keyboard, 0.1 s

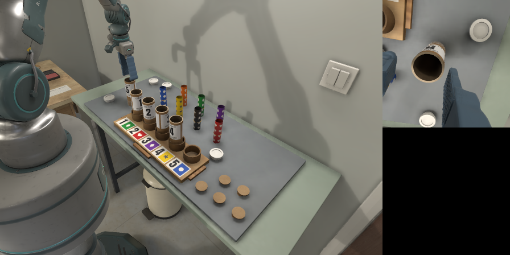R -280 502 993, 0 100 0, -62 0 79, 64. Base. Camera 667, 2 63 77, 100 -3 0

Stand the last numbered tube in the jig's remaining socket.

> f11
